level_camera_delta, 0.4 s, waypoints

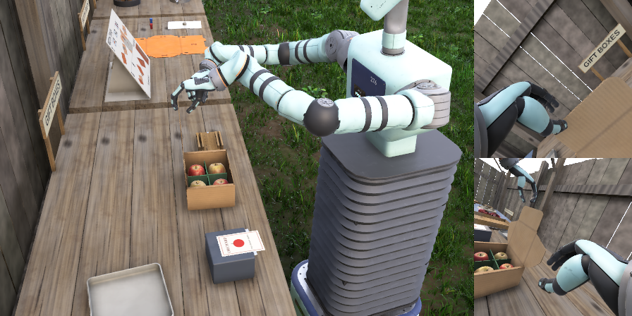R -123 808 1551, 1 80 -60, -70 -42 -57, 26, tips 13 20 104, 18 59 105, 4 58 105. L -146 682 1258, -42 91 -6, 89 42 14, 26, tips 13 -20 105, 18 -59 105, 4 -58 105. Base. Camera 1008, 0 56 83, 100 -1 0

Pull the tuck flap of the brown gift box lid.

R494502495493508494500t500501500i500500500m500500500 L493522501500500500489t500494500i500504500m500506500 B500500500
